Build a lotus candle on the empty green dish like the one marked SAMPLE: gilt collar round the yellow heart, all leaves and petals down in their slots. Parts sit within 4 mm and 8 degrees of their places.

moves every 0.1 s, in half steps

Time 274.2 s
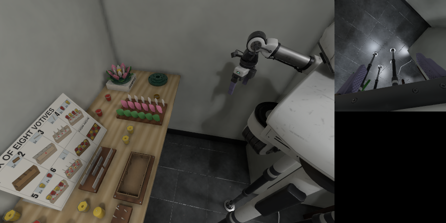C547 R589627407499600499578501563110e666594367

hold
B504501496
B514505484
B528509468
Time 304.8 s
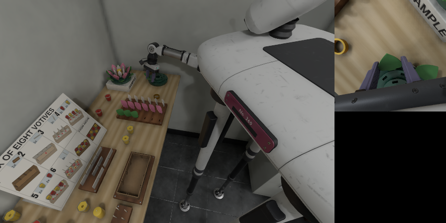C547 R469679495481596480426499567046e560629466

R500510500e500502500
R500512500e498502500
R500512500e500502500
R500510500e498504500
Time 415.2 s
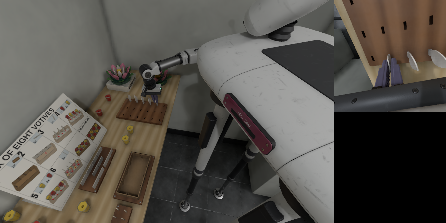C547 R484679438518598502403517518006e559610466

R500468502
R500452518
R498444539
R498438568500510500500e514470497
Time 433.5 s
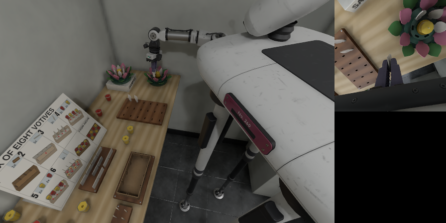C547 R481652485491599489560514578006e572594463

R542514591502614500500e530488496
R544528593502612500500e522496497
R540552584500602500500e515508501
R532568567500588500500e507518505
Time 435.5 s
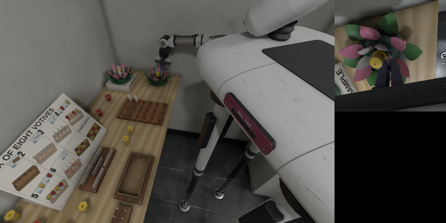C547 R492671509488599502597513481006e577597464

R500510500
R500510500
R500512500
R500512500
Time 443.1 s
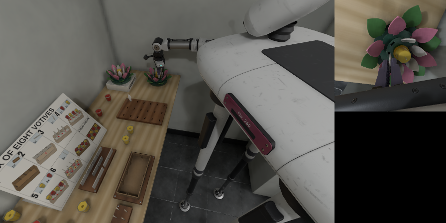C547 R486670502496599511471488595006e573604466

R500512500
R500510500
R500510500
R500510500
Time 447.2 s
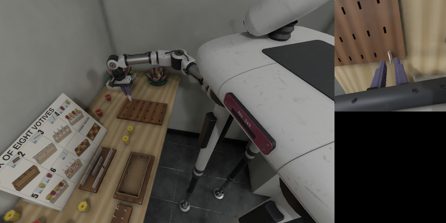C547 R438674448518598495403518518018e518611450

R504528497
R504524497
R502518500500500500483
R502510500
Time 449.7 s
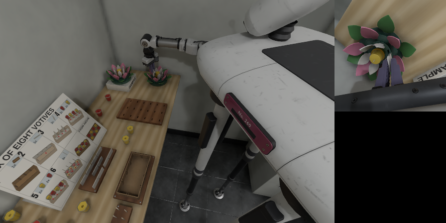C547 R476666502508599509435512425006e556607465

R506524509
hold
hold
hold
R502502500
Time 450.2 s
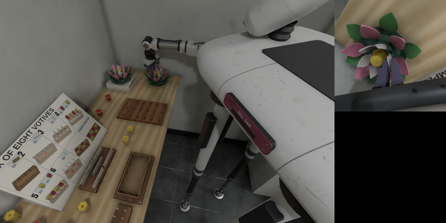C547 R477669504508599509435512425006e556608465

R504506501500498500500
R504508501
R502510500
R500512500502500500500
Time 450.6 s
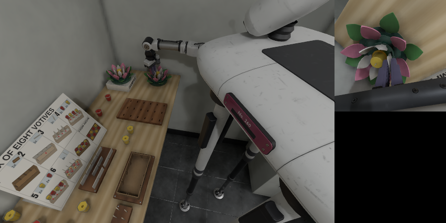C547 R478671504508599509436512424006e557609466

R500512500
R500510500
R500510500
R500512500e498500500
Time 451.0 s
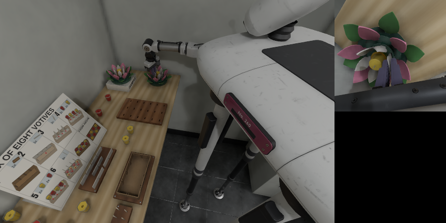C547 R478673504508599510436513425006e557610466

R500512500e496500501
R500512502e498502500
R500512500
R500510500
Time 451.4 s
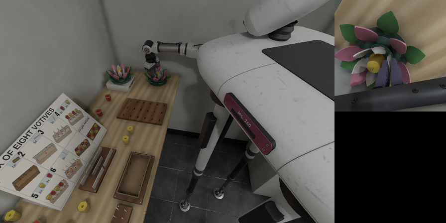C547 R477675504508599510436513425006e557611466

hold
hold
hold
R502500502500500500512
hold
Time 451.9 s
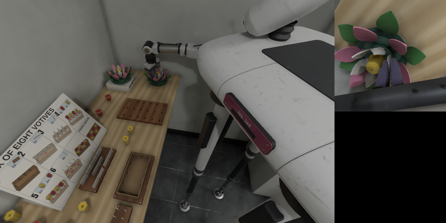C547 R477676504508599510436513424006e557611466

hold
R500500500
R498496498
R497480496
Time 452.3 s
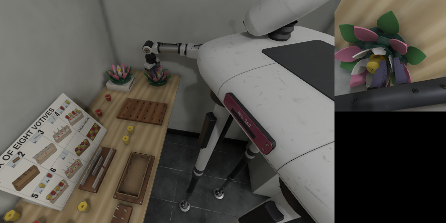C547 R477675504508599510436513425018e557611466

R497460496
R495434497498500502500
R494410501499500506500e501458496
R497394515498498511500e509448492
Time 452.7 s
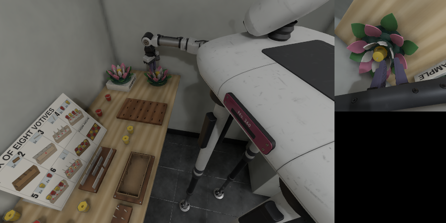C547 R477660504505599509435511424018e557605465

R502390528499498515540
R506402538499500515540
R506426540499500513540
R505462534500500508540
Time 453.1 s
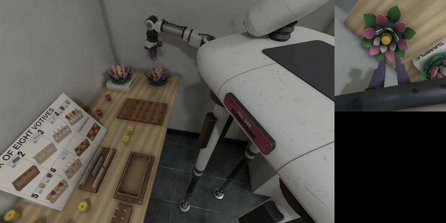C547 R477643511496600509435504424023e558598464

R505492522501500504538
R502502512
R501502504500500500500
hold
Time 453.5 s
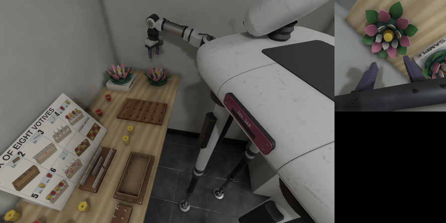C547 R478642514495599509435503424060e558598464

hold
hold
hold
hold
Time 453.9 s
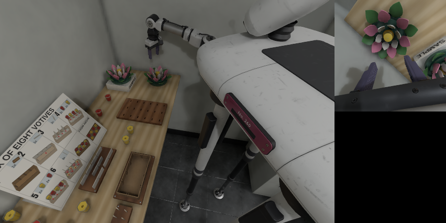C547 R478642514495599509435503424061e558598464

hold
hold
hold
hold
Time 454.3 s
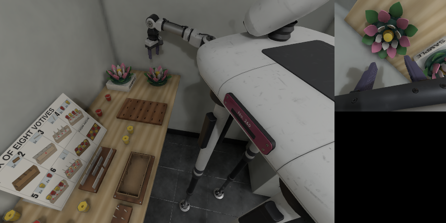C547 R478642514495599509435503424061e558598464

done
